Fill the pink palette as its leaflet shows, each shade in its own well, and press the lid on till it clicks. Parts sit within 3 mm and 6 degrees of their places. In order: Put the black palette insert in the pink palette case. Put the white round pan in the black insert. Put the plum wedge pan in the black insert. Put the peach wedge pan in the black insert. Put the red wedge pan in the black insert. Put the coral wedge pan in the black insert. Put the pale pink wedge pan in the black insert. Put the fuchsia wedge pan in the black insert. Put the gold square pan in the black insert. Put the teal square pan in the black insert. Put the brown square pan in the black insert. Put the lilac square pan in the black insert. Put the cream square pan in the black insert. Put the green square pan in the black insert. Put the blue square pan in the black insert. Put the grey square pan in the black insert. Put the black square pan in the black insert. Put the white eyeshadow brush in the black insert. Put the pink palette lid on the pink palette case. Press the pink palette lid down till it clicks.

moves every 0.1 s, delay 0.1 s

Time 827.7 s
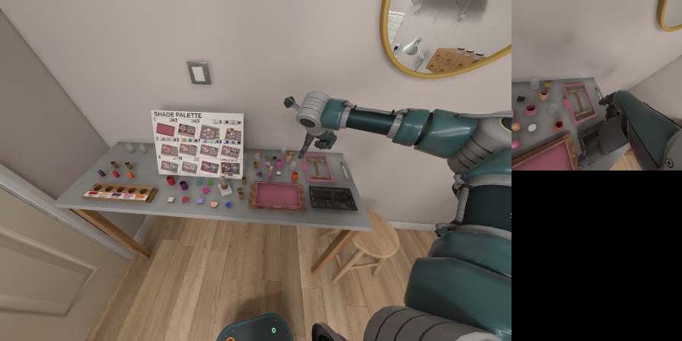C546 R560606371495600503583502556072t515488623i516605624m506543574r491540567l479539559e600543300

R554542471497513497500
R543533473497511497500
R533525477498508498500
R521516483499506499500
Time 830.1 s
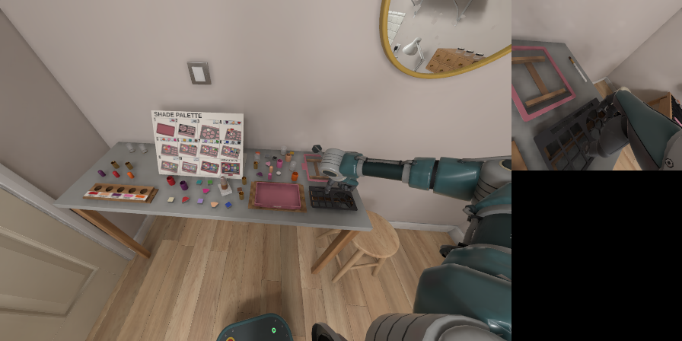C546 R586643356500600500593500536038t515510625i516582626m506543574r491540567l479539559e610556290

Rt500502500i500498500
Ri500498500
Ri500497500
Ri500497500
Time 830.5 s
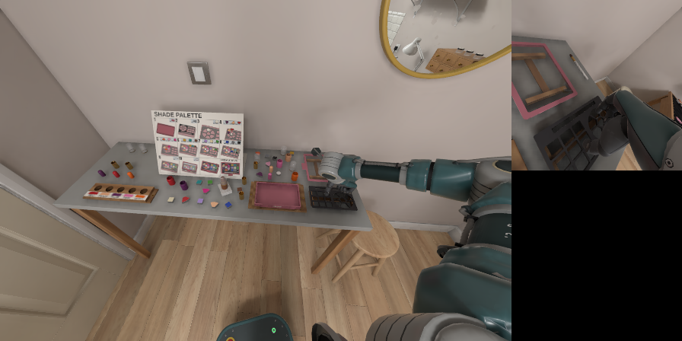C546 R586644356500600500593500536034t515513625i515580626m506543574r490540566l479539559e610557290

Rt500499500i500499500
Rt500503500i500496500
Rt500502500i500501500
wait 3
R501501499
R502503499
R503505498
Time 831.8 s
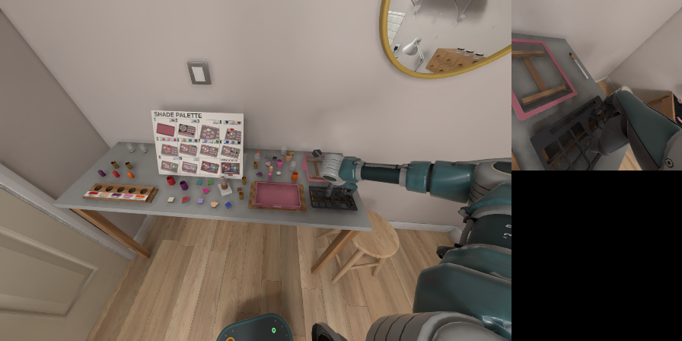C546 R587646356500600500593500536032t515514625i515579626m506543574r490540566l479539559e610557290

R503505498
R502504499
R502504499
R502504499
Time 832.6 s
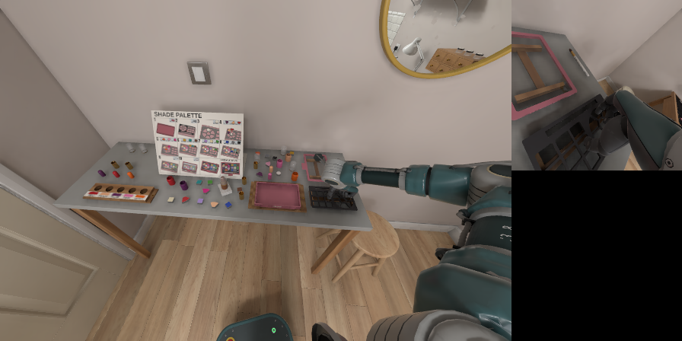C546 R589650356500600500593500537032t515514625i515579626m506543574r490540566l479539559e610559290

R499504499
R499504499
hold
hold
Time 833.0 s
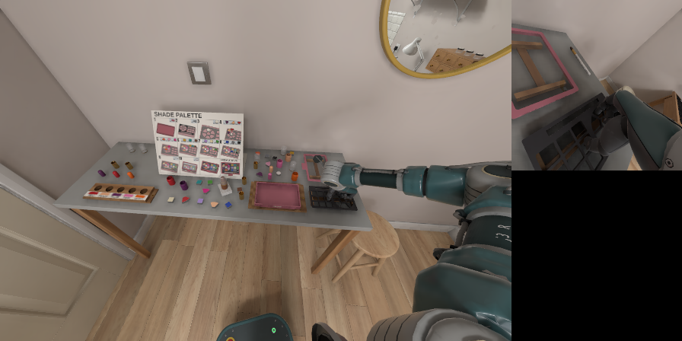C546 R589653356500600500593500537032t515514625i515579626m506543574r490540566l479539559e609559291

hold
Rt500505500i500495500
hold
Ri500495500
Rt500504500i500494500
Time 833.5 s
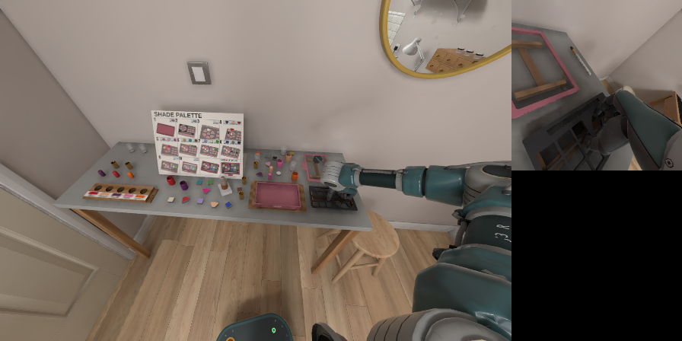C546 R589653356500600500593500537027t515518625i515576626m506543574r490540566l479539559e609559291

Rt500505500
Rt500501500i500498500
Rt500505499i500495499m500500499r500500499l500500499
Rt500506498i501493498m500500497r500500497l500500497
Rt500508498i501491498
Rt500508499m500500497r500500497
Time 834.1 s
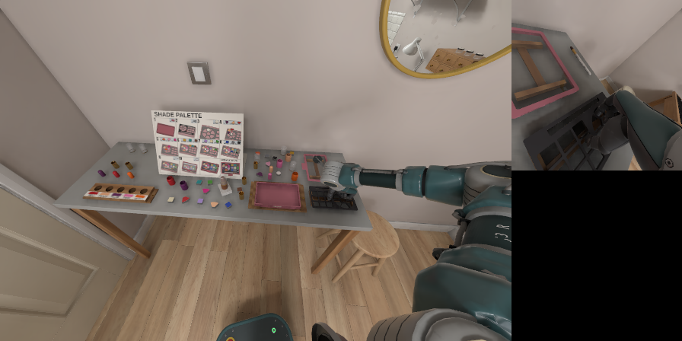C546 R589653356500600500593500537023t515520625i515573626m506543573r490540565l479539558e609559291

Rt500509499i500493499m500500497r500500497l501501498
Rm500500497l501501498
Rm501500497r500500497l500501498
Rt501508499i501492499m501500497r500501497l500500498
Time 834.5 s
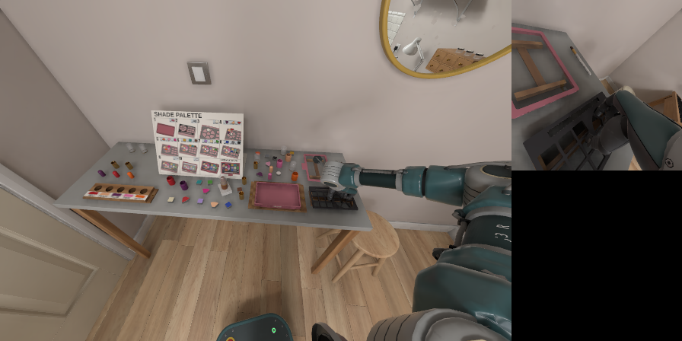C546 R589653356500600500593500537023t515520624i515573625m506543568r490540561l479540555e609559291

Rl500501498
R498493499500499500500
R495480499500496500500m500501499r500501499
R489471499500490500500e507489492
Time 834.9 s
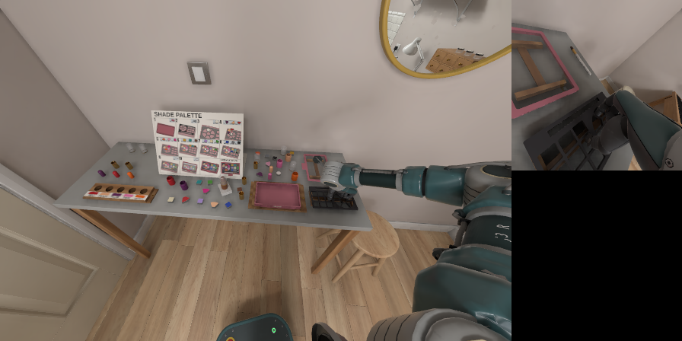C546 R589652356500600500593500537023t515520624i515573626m507543566r490541559l478541553e609559290

R481471499500482499500
R472477499500472499500
R466483500501463500500
R464488500501457500500
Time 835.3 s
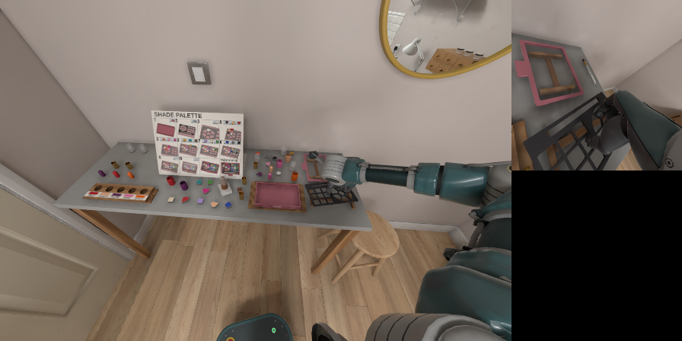C546 R582642356501600499581500559023t515520624i515573626m507544565r490541558l478541553e612556286

R464492500501455500500
R465495500500454500500
R467496500501454501500
R468497500501453501500
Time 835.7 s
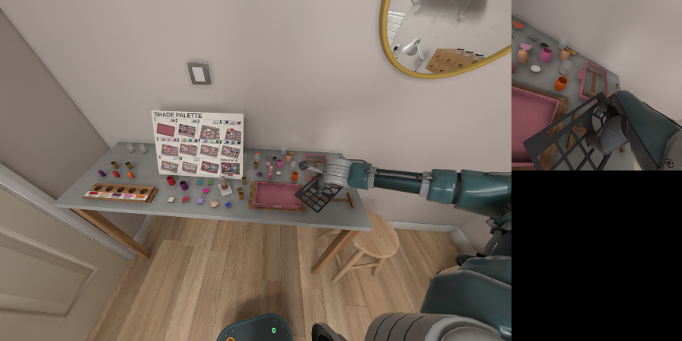C546 R568638357501600499532500595023t515520624i515573626m507544565r490541558l478541553e616556281

R469498499501453501500
R470499500501456500500
R473499500501461501500
R476499500500465501500
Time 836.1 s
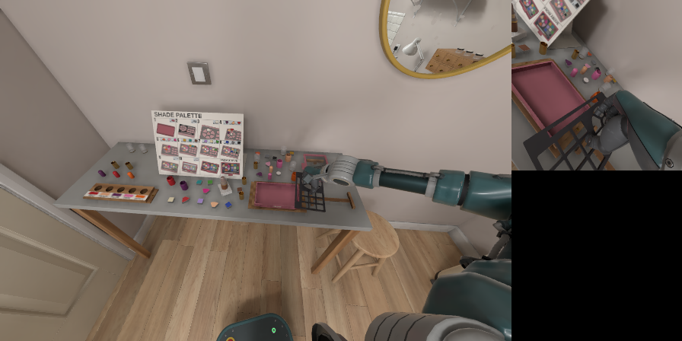C546 R555638357501600500469501595023t515520624i515573626m507544565r490541558l478541553e616556280

R479499500500467501500
R479499501501468500500
R478499501501468500500
R474500500501464500500
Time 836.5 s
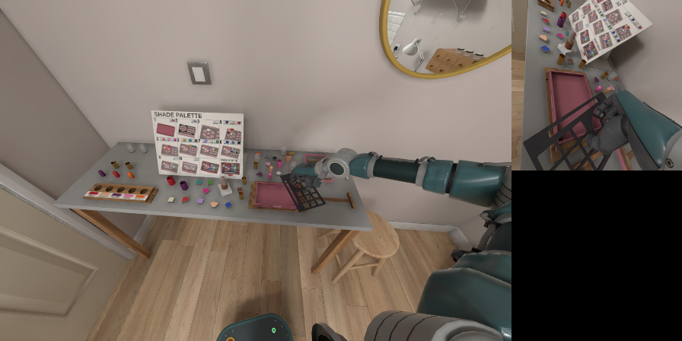C546 R546638358501600500425501566023t515520624i515573626m507544565r490541558l478541553e612554287

R469501500501458500500
R465502499501455500500e475527528
R463503499500456500500e469528531
R465507499500460500500e463520534
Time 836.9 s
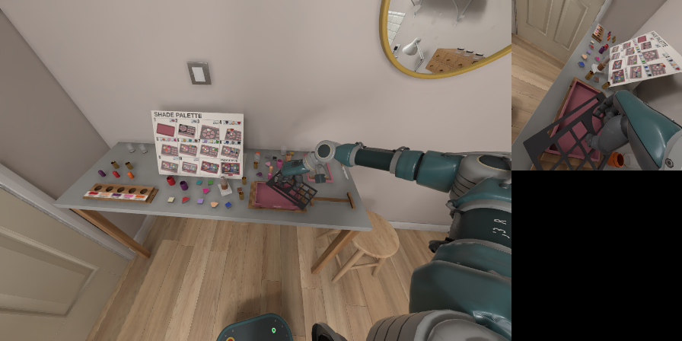C546 R535639358501600500402501521023t515520624i515573626m507544565r490541558l478541553e605560296

R467509500501465501500e461513533
R475512500501473500500
R483515499500482500500
R491512499500490500500
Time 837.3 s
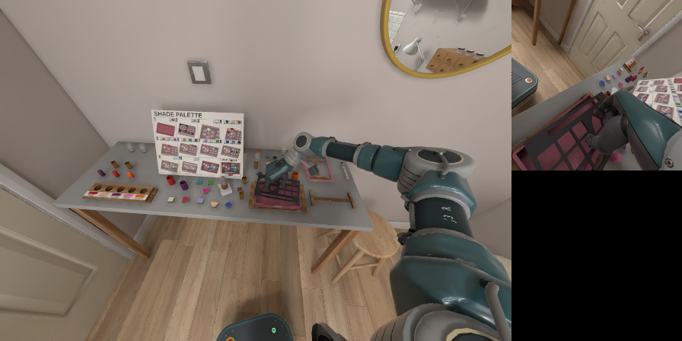C546 R522642358500600500404500472023t515520624i515573626m507544565r490541558l478541553e591566307

hold
R499500499
hold
hold
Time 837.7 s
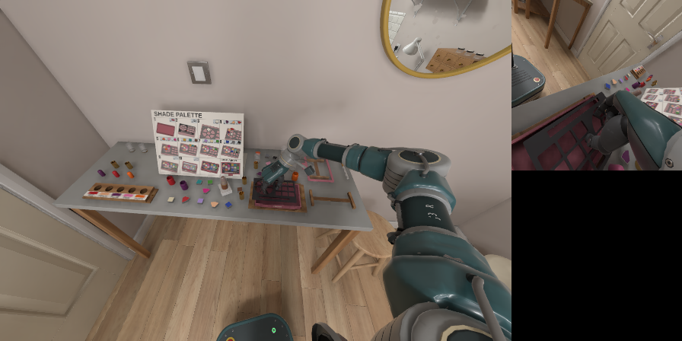C546 R520646358500600500407499463023t515520624i515573626m507544565r490541558l478541553e587568310

R502500498502500500500
R506500497503501500500
R509501496504501501500
R508501496505501501500
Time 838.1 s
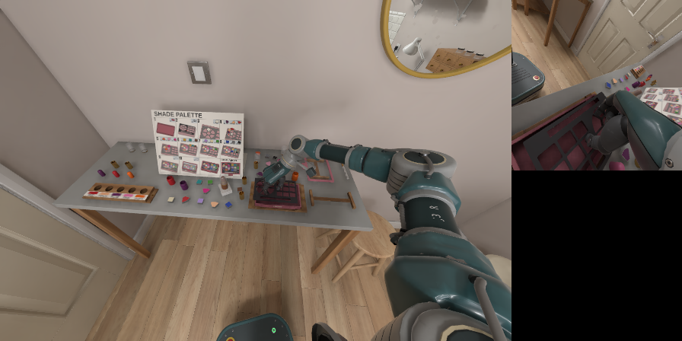C546 R522646358499600503407500464023t515520624i515573626m507544565r490541558l478541553e590568308

R506502497
R502503498
R500504499
R499504499
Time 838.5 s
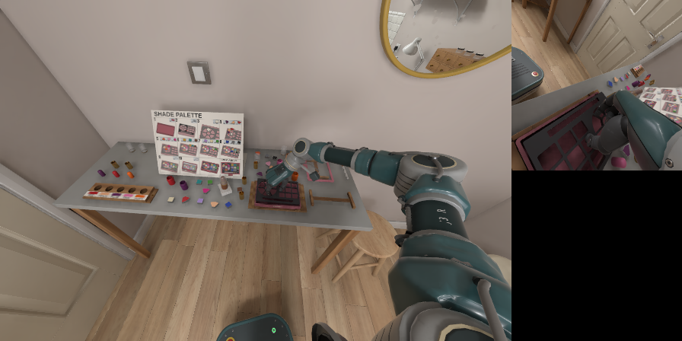C546 R524647358499600506406501465023t515520624i515573626m507544565r490541558l478541553e592568307

R499502499
hold
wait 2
R500499498500501500500
R500500497
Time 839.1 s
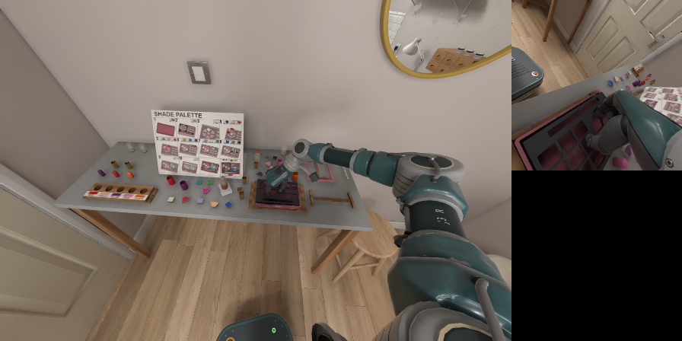C546 R524648357499600506406501465023t515520624i515573626m507544565r490541558l478541553e592569307

R501500496t502508499m500500499r500501499
R501500496
R501501497499500499500
R499502498498500498500
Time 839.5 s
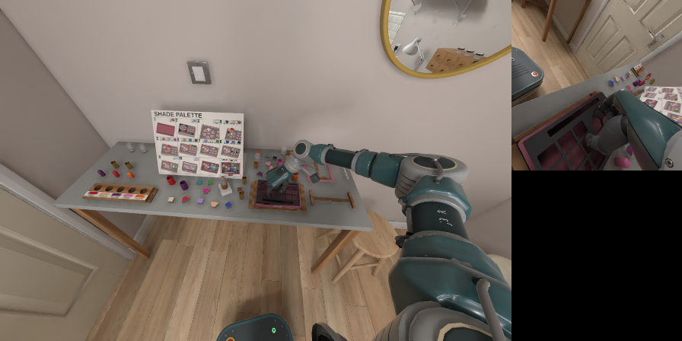C546 R525649357499600505406501465023t516520624i515573626m507544564r490542557l478541552e592569306

R498503499497500498500t501507499i500492499
R499503500496500498500t501505499i500495499m500500501r500500501
R499504500496500498500m500500502l500499501
R499503500496500497500m499500503r500499502l500499502
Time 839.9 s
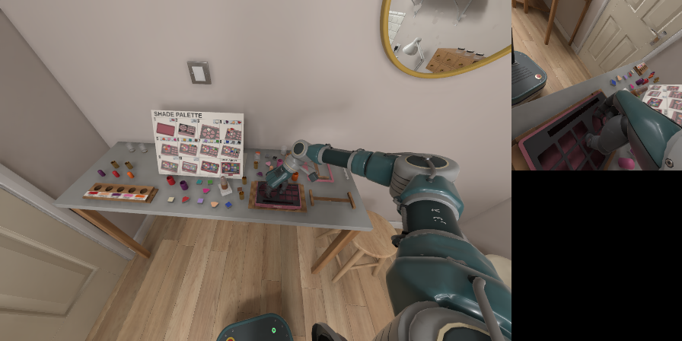C546 R524650357502600500406502465023t515520624i515573626m507544565r490542558l478541553e590570308

R499503499
R499503500
R499504499
R499503499
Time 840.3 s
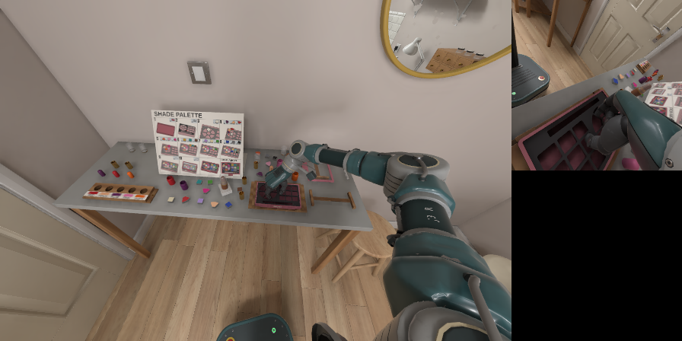C546 R524652357504600498406503465023t516520624i515573625m506544567r490541559l478540554e588571309

R499503499
hold
R500499499t500507499i500495499r500500501
hold
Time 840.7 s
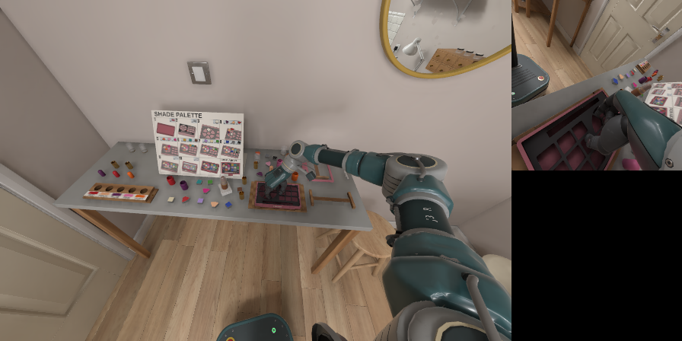C546 R524652357503600498406502465024t516520624i515572625m506544567r490541560l478540554e588571309

hold
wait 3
Rt501503500i501497500
Rt501500500i501500500
Rt500499500i500501500
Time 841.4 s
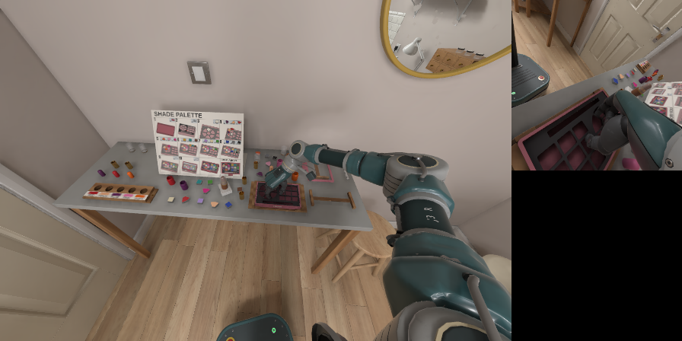C546 R524652357503600498406503465024t515519624i515573625m506544567r490541560l478540554e588571309

Rt500498500i500502500
Ri499502500
Rt500497500i500503500
Rt500496500i500504500
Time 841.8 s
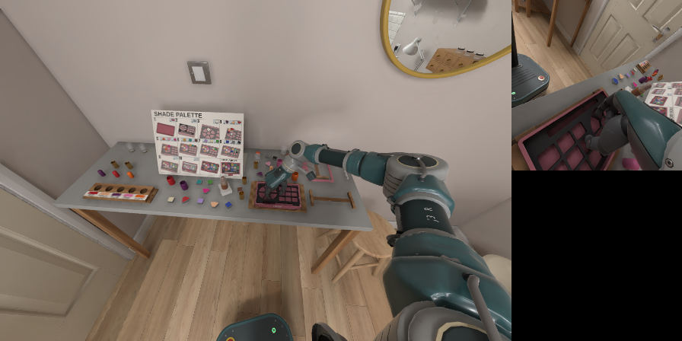C546 R524652357503600498406503465027t515518624i515575625m506544567r490541560l478540554e588571309

Rt500497500i500503500
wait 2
R499498499
R499495499
R499491499m500500502r500500501l500500501
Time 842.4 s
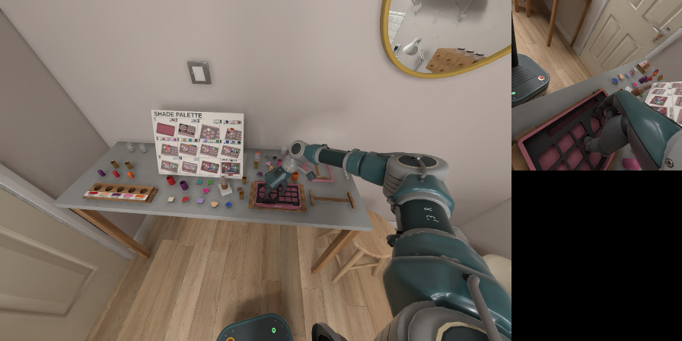C546 R524652357503600498406503465032t515514624i515578625m506544567r490541560l478540554e588571309

R500488498i500501500m500499504r500499503l501499503
R499486498m500499505l501498503
R499486499m500500504r500499503l501499503
R499489499m500500503r500500502l500500502
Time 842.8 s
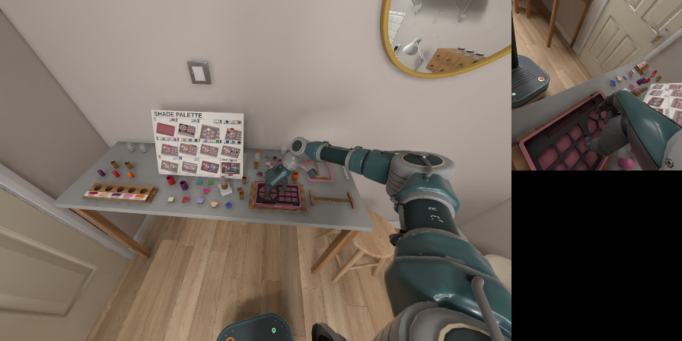C546 R524648357503600498406503465032t515514624i515579625m506543571r490540563l479539557e589569309

Rr500500502
Rr500500502l500500501
hold
hold
